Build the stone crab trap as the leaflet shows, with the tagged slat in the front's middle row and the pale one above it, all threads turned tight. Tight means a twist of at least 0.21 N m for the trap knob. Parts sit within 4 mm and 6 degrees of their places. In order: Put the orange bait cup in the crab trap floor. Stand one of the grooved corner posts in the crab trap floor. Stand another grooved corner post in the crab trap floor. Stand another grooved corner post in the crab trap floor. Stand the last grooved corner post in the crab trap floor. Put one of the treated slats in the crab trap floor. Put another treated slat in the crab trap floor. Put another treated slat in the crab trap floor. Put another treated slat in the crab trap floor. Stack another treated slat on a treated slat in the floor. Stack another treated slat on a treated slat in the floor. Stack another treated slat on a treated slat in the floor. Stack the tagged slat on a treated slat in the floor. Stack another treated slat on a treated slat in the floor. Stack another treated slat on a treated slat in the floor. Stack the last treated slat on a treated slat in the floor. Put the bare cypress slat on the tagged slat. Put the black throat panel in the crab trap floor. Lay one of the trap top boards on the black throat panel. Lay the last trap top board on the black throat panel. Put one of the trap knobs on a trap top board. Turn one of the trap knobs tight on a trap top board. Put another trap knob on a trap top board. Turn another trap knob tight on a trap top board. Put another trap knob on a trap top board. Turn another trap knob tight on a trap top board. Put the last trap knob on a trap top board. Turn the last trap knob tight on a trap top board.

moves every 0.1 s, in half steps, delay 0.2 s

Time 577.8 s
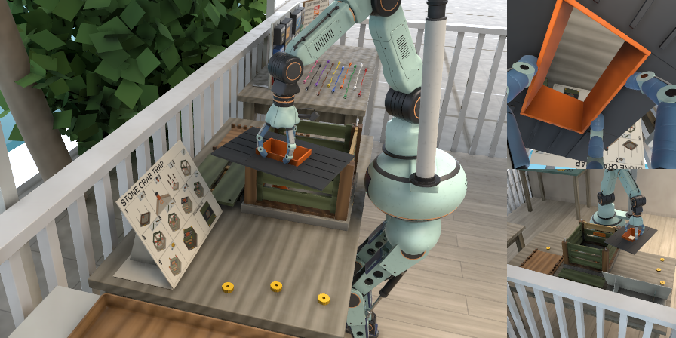C528 R525652570499600499443499418092t500430646i535529647m465530646e591550608

R521496624502556501500
R530496623503556499500
R538498619503556499500
R544498613503556499500
R551496614503556499500i488479496m513477495
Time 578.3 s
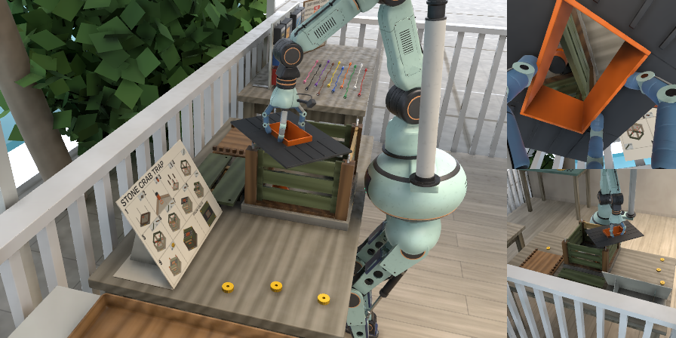C528 R530652604499600499409499458092t500429645i535529647m465530646e601544621

R555496613503554499500
R557500610503552499500
R552504604501552498500
R542514585501542498500
R530526561503530499500
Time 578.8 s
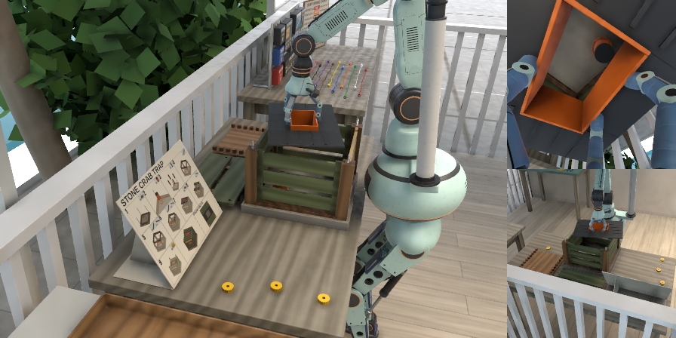C528 R544652635498600499400498508092t500429645i535529647m465529646e615540627

R516540532503514499500
R505548508i490479496m513477495
R500548500
R500540500
R500522500
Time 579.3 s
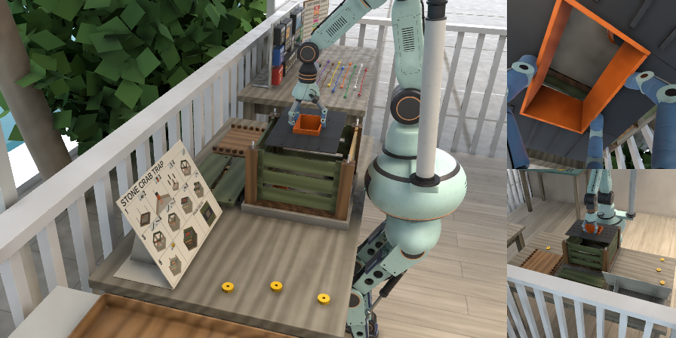C528 R550663646498600500404499527092t500429645i535529647m465529646e613541628

hold
R501496498
hold
hold
hold
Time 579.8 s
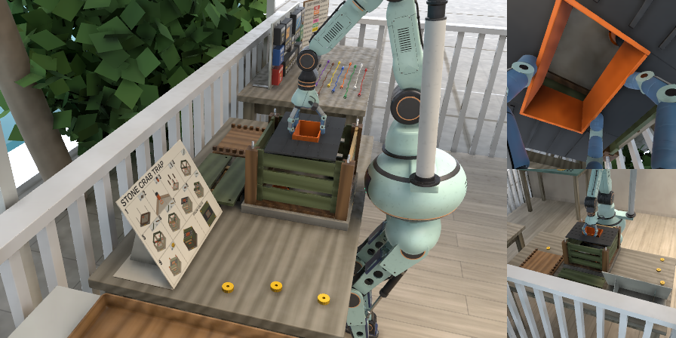C528 R550667646498600500404498526092t500429645i535529647m465529646e608542630

R500498500498502499500i491479496m512476495
R501504503498504499500
R501506503
R500506500
R500506500499500502500
R502506501
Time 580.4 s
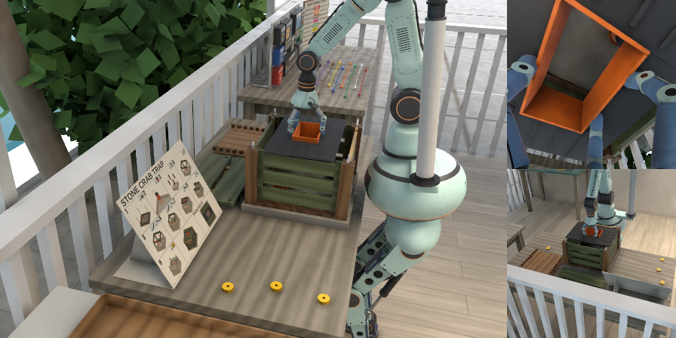C528 R550669646498600499404499528092t500429645i535529647m465529646e607542630

R502504501
R501504498
R501504498
hold
R500496500
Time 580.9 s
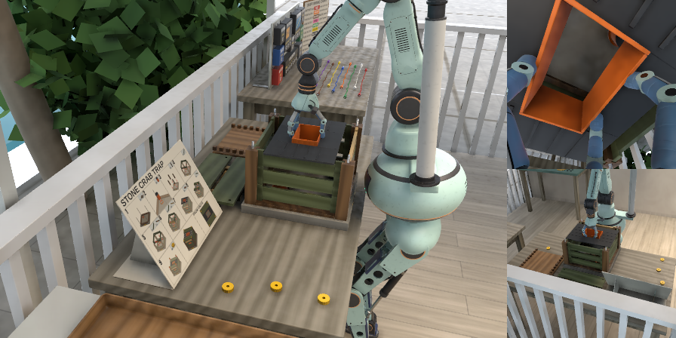C528 R550671646497600499404498528092t500429645i535528647m465529646e606543631

Ri492479496m511476495
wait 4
R502500501t500515502i494492499m507490498
Rt500501500i499500500m501500500
Rt500498500i502501500m498501500
R500500500t500496500i504501500m496501500
Rt500493500i516505500m484505500
Rt500486499i532513498m469513498
Rt500493501i532511498m467511498
Ri519505499m481505499
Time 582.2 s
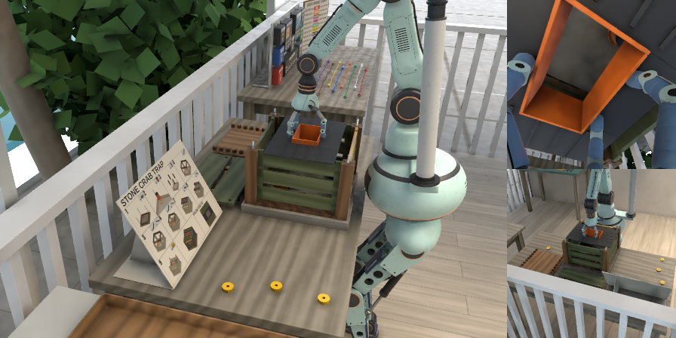C528 R550671646497600499404498528103t500423645i540531647m460532647e606543631

Rt500505502i505500500m494499500
Ri499498501m501498501
Rt500504501
hold
Rt500502500
hold
Rm500499500
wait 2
R500472500
R495444502500504500500t500497500i503501500m498502500
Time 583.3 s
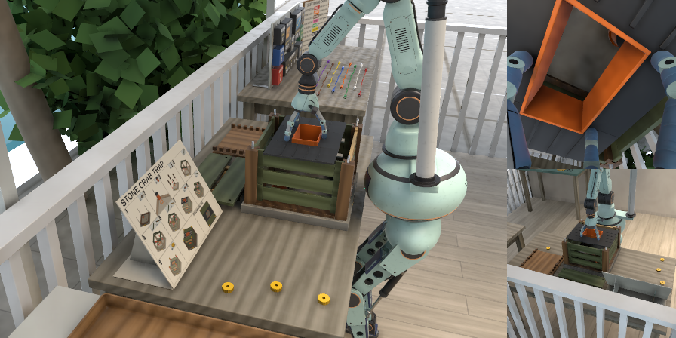C528 R550671646498600499404498528142t500421647i569540647m431539646e606543631

R469430507500516500500
R437430514501532498500i502501500
R403454523500550496500
R382484530500564496500
R373500530501568498500
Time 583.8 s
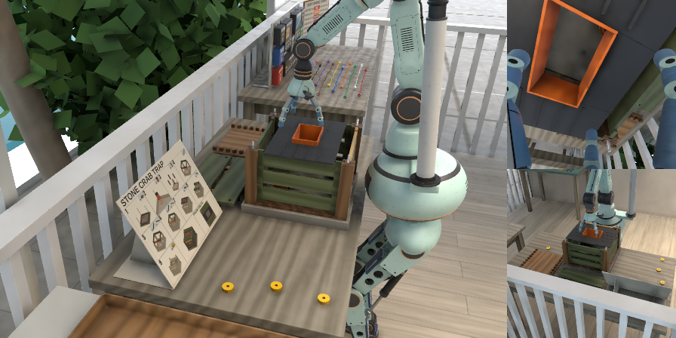C528 R543657648498600499408498540142t500418647i571541646m429541646e610542629

R373504530501568498500
R377516530501566498500
R387536527502560501500
R412572522502548501500
R441606514502532501500
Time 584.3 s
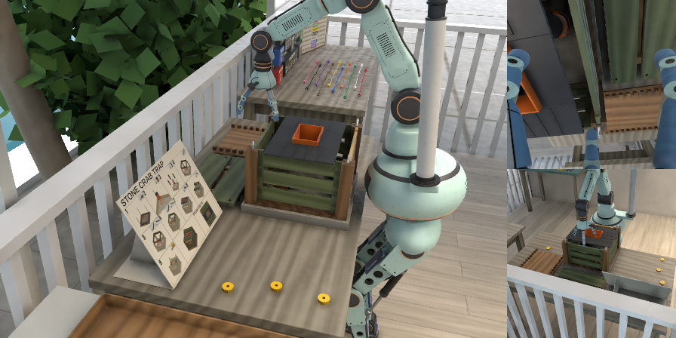C528 R510656656502600499449502586142t500418647i571541647m429541646e584554636

R465626508501518503500
R481630505501510503500
R490632503501506503500
R496630500
R500628500
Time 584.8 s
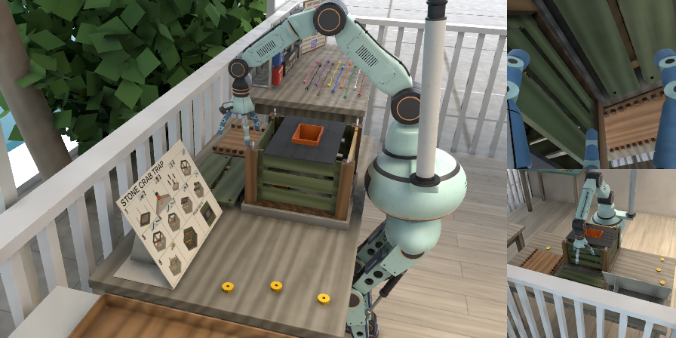C528 R495683659502600500475501597142t500418647i571541647m429541646e563572642

R502620501
R502596501
R503566499
R503534499
hold
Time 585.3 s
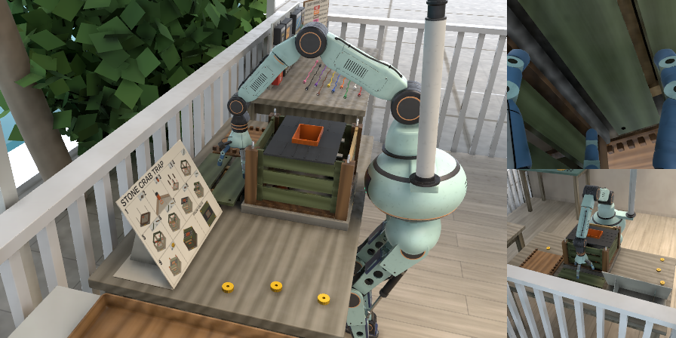C528 R494715659502600500476501597142t500418647i571541647m429541646e552590645

hold
hold
R502512501
R504524501
R502530501
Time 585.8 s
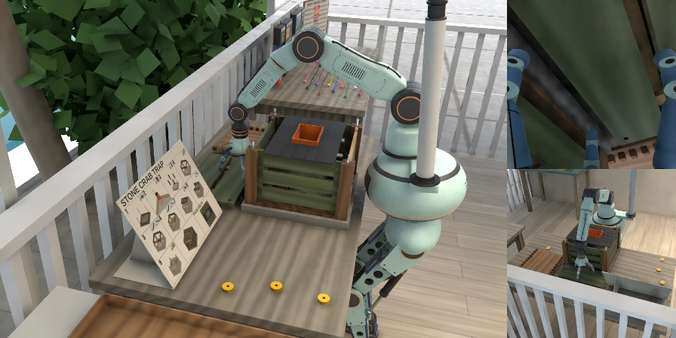C528 R494720659501600500476500597142t500418647i571541647m429541646e550593645

R500528500
R501526498
R500522500
R500512500
hold
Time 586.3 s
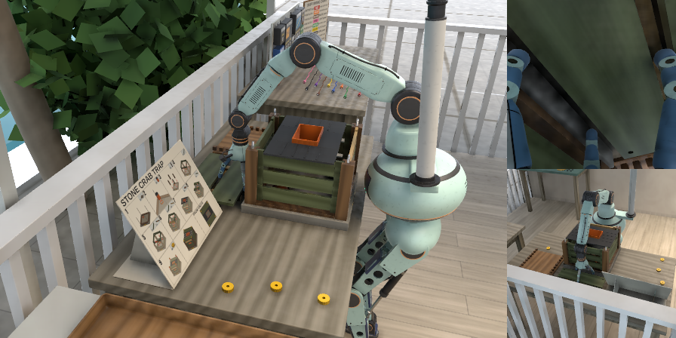C528 R495727659502600500476500597142t500418647i571541647m429541646e548598646

hold
Rt500505500i495497500m505497500
hold
Rt500505500i498499500m504497500
Rt500503500i502501500m504497500
Rt500503500m504497500
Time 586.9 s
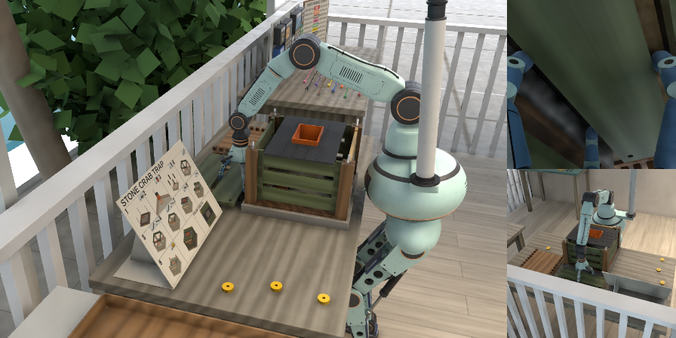C528 R495728659501600500476500597138t500423647i568539646m434538647e548599646

Rt500503500m504498500
Rt500503500m504498500
Rm500501500
Rt500502500m499501500
Rt500502500m499501500
Rt500503500
hold
Rt500502501i494497502m506497501
Rt500509502i483490505m516491502
Rt500518502i473484505m526485501
Rt500519501i472483505m525487501
